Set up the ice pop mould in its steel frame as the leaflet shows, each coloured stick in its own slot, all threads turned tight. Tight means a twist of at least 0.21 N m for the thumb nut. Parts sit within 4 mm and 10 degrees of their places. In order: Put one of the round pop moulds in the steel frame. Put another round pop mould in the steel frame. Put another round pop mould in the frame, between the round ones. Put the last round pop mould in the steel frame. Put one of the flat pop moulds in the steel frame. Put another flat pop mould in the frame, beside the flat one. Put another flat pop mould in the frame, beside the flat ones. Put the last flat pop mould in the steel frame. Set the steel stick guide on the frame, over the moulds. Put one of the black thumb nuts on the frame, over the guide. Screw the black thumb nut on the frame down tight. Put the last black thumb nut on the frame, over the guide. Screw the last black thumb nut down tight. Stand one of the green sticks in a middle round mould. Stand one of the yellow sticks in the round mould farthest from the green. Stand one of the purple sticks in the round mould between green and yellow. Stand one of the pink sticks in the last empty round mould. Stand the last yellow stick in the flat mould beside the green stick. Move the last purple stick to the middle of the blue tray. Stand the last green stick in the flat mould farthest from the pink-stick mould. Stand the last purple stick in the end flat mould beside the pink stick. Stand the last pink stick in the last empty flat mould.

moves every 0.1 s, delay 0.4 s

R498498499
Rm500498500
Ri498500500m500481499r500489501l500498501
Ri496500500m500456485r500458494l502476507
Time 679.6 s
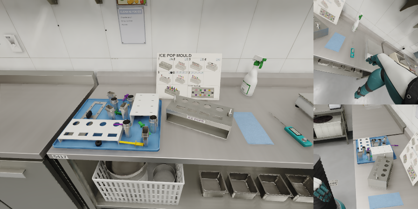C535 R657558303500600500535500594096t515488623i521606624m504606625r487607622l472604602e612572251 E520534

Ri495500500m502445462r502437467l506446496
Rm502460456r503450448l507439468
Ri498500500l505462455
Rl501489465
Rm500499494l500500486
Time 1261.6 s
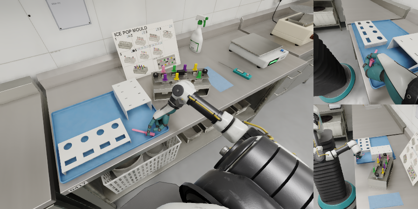C549 R504651340507585448402515512000t533578594i529610621m505541564r490537558l478538554e573608301 E463549

R499509500
R499510500
R500508499
R500507499
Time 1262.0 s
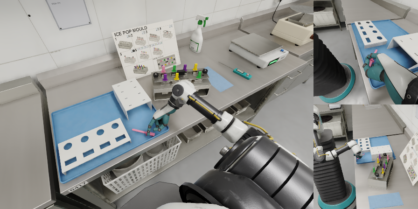C549 R504652341507585448402515512000t533578594i529610621m505541564r490537558l478538554e573609301 E463549

R499507499
hold
R499500500
R500499504
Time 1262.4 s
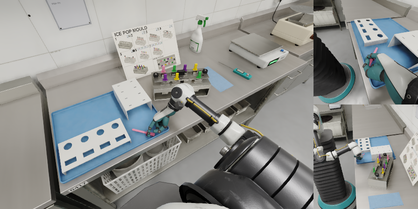C549 R505656341507585448402515512000t533578594i529610621m505541564r490537558l478538554e571611300 E463549

R500499508
R500499510
R499498511
R500499511
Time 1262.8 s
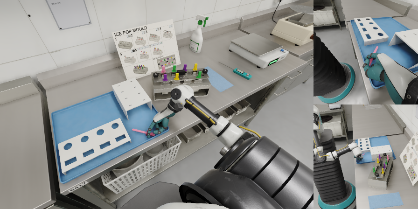C549 R504657341507585448402515512000t533578594i529610621m505541564r490537558l478538554e570612299 E463549

R500499511
R500499509
R500498508
hold
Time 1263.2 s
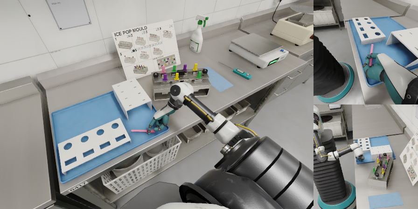C549 R505657346507585448402515512000t533578594i529610621m505541564r490537558l478538554e566612302 E463549

R499497501
R499494499
R498489497
R495486494
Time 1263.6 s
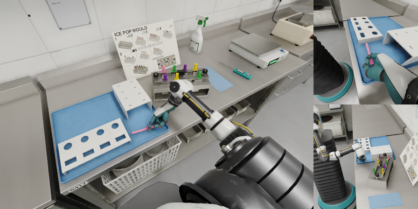C549 R505658350507585448402515512000t533578594i529610621m505541564r490537558l478538554e564612304 E463549

R491485492
R488486491
R488488491
R492492494
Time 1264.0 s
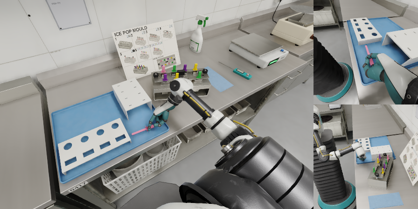C549 R504654349507585448402515512000t533578594i529610621m505541564r490537558l478538554e565611304 E463549

hold
hold
hold
hold
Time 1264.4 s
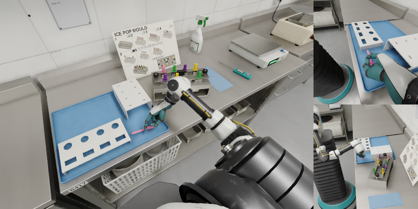C549 R500650346507585448402515512000t533578594i529610621m505541564r490537558l478538554e565612304 E463549

hold
hold
R498495501503507499500
R496491503505514498500
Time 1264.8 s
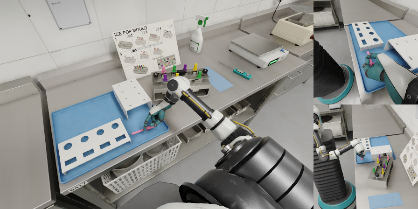C549 R500650346507585448402515512000t533578594i529610621m505541564r490537558l478538554e565612304 E463549

R495489503508519498500
R494487503509521498500
R494488503508519499500
R494490503506515499500
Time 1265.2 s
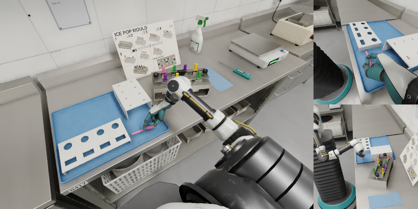C549 R500648347504587451404516522000t533578594i529610621m505541564r490537558l478538554e569610303 E463549

R496494501504509499500
hold
hold
hold
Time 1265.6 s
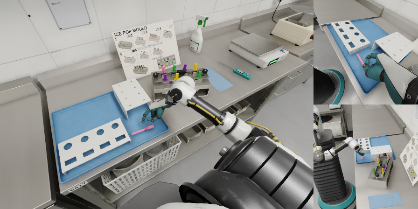C549 R497644349494592461413514548000t533578594i528610621m505541564r490537558l478538554e576607300 E463549

Rt500498503i500499501
Rt499485516i496499502m500500502r500501501
Rt493453531i491497502m500501505r500501503l501500501
Rt488426527i490496502m501500506r500501504l501500503
Rt486429512i492496501m501502508r500501504
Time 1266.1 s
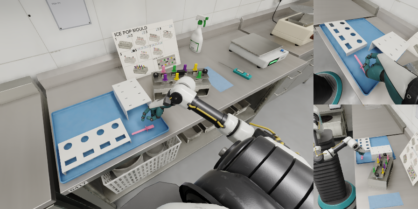C549 R497644349493593463415514551000t533578594i529610621m505541564r490537558l478538554e577606299 E463549

Rt488453499i495498501m501502505l500501504
Rt493478496m500502504
Rr500501503
Rr500501501
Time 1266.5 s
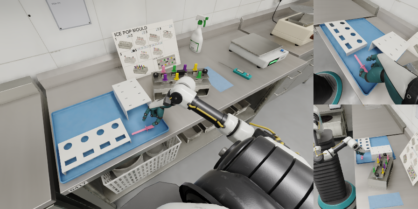C549 R497644349493593463415514551038t525521627i519608623m506541569r491538562l479538556e577606299 E463549

R498500500501504500500t499511501i499489501r500501502
R496501502504510499500i500488501
R494502503507517498500t500514500i500487500
R492503504509521498500t500511500i500489500
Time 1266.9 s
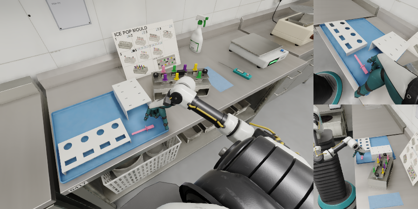C549 R497644349493593463415514551070t515488623i515604624m506543574r491539565l478539559e577606299 E463549

R491504504510524498500t500512500i500488500
R491504504510525498500t500514500i500488500
R492503504510522498500t500512500i500488500
R493503504508519498500t500510500i500489500
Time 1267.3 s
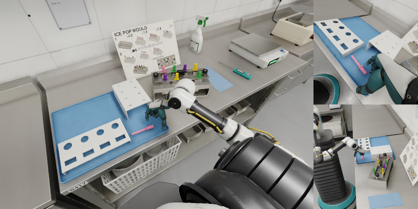C549 R495645351489595471425511565049t515502624i515590625m506543575r491540566l478539559e574612292 E463549

R495502503506513498500t500509500i500495500
Rt500498500
R499500500t501509498i501487497m500500498r499500499l501500499
Rt500503500i500498500m500501500r499500500l501500500
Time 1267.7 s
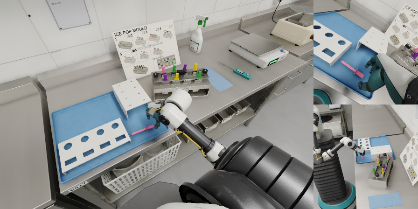C549 R492647354484598489451502587026t515518624i515574625m506543575r491540566l478539559e558626278 E463549

R499499499500501500500t501512498i501491498m500500499r500500499l500500499
Rt500498501i500504501m500500501r500500501l500500501
Ri499504501
Rt499495501
